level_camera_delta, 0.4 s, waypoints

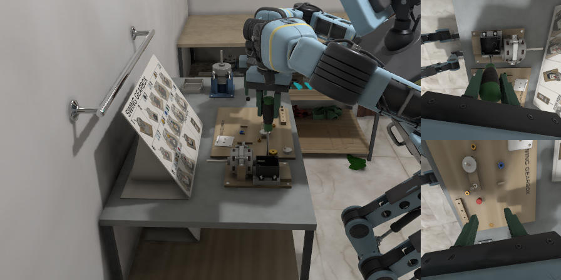R 134 595 1320, 0 100 0, -100 0 7, 52. L 139 527 1030, 1 100 0, -94 1 34, 33. Base. Camera 721, -2 51 86, 100 3 0

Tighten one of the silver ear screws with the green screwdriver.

R500500500500500500500 L501505501500573501467 B500500500
